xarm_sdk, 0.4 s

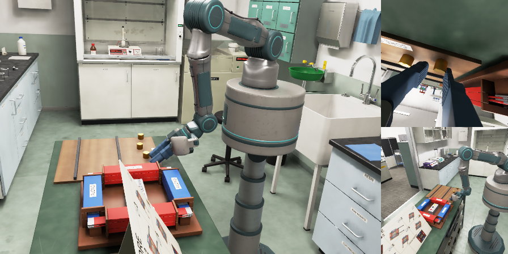R 414 347 917, 72 27 -64, -35 93 0, 36. Base. Camera 172 1477 1492, 9 -93 -35, -99 -12 6
arm.set_servo_cartesian([414.0, 346.7, 917.4, 179.8, 49.9, -159.3])
arm.set_gripper_position(340)
base.move(0.0, 0.0, 0.0)

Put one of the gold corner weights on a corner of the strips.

arm.set_servo_cartesian([414.2, 346.9, 914.6, 179.8, 49.9, -159.4])
